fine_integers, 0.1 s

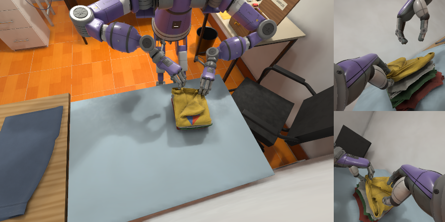R 474 -57 158, 27 31 -91, 70 59 41, 38, tips 15 20 125, 21 74 125, 4 73 125, -13 74 122. L 491 68 82, 61 -30 -74, -71 20 -67, 3, tips 16 -39 124, 21 -57 126, 4 -57 125, -13 -51 122. Base. Camera 949 -199 758, -47 9 -88, 13 99 4
47387,-5733,15828,12343,26904,6106,3829,1468,2013,12453,2111,7361,12524,395,7322,12533,-1292,7431,12198,49101,6829,8162,-15454,21466,-9116,289,1573,-3937,12391,2089,-5733,12559,401,-5718,12492,-1253,-5070,12168,0,0,0

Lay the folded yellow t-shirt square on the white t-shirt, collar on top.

49168,-4934,16485,12077,27547,5199,3929,1468,1913,12453,2108,7407,12522,395,7422,12533,-1290,7469,12196,49129,6820,8120,-15456,21475,-9119,0,1570,-4432,12305,2062,-5246,12342,412,-5521,12408,-1253,-5064,12169,8,-17,0
